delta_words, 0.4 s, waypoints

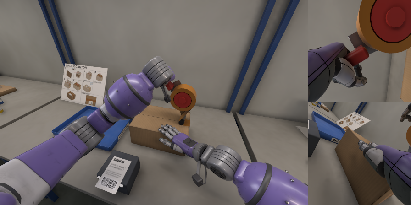R 81 453 333, -23 91 34, -52 -41 75, 32, tips 55 104 74, 27 146 93, 5 156 98, -18 147 94. L 25 228 528, -37 65 66, -75 20 -63, 0, tips 17 -35 125, 20 -37 102, 6 -37 67, -9 -33 64. Base. Head 23 32. Camera 518, 0 53 85, 100 0 0

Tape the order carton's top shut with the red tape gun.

R right 1 down 10 tipnear 1 tipright 1 close 14t500500500i500497504m500497505r500497504 L down 2 away 1 tipleft 1t502482495i499508493m500497495r500500498 B500500500 E499499
